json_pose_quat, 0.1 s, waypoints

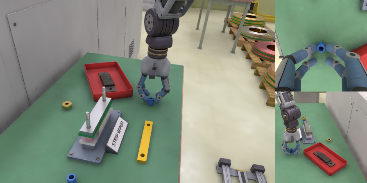R 620 -434 23, 1 0 -100, 100 -1 1, 19, tips 19 -17 147, 18 18 147, -18 18 147, -18 -18 147. Base. Camera 578 185 433, 12 -83 -54, -98 -19 6
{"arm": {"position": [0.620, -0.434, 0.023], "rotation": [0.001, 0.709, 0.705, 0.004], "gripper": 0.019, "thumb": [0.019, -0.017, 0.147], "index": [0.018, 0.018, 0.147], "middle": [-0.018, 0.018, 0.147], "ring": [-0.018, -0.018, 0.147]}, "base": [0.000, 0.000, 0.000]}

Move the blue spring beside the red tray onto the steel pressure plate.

{"arm": {"position": [0.620, -0.434, 0.024], "rotation": [0.003, 0.709, 0.705, 0.005], "gripper": 0.013, "thumb": [0.019, -0.016, 0.147], "index": [0.018, 0.014, 0.146], "middle": [-0.018, 0.014, 0.146], "ring": [-0.018, -0.017, 0.147]}}
